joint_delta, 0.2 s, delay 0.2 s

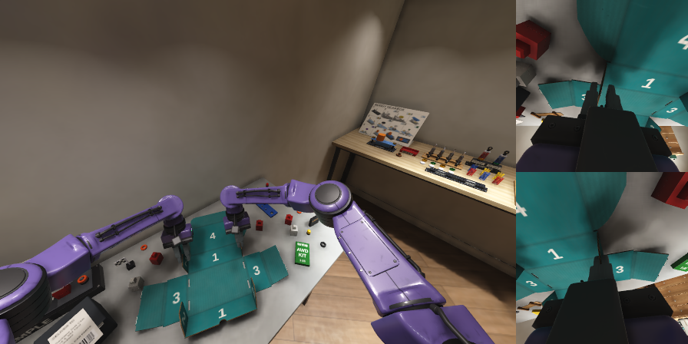R joints 96 12 59 65 -32 -92 71, 532 -75 57, -27 0 -96, 1 -100 0, 2. L joints 90 22 68 66 -37 -102 72, 536 136 56, -32 0 -95, 1 -100 0, 19. Torso joints 807. Base. Camera 134 -26 689, 77 -24 -58, -30 -95 0

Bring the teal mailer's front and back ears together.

R629585426830151776689498 L521529492566501507528500 T499 B500500500
